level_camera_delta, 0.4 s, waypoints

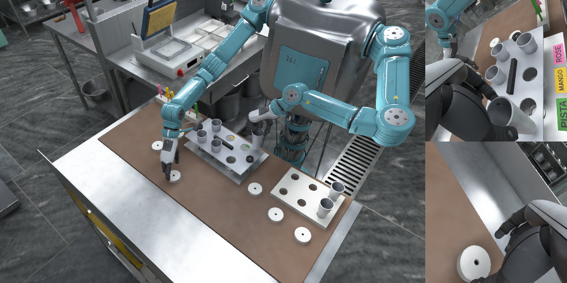R -173 884 682, 0 100 0, -30 0 -95, 46, tips 15 5 124, 15 89 125, 6 43 75. L 149 775 764, 1 100 0, 100 -1 -9, 24, tips 15 -19 124, 15 -71 125, 7 -44 63. Base. Camera 1798, -2 73 68, 100 2 0

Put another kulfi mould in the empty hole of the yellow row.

R500500500t500499500m500500500 L403504571500496501486t501487498i501513497m500500500 B500500500
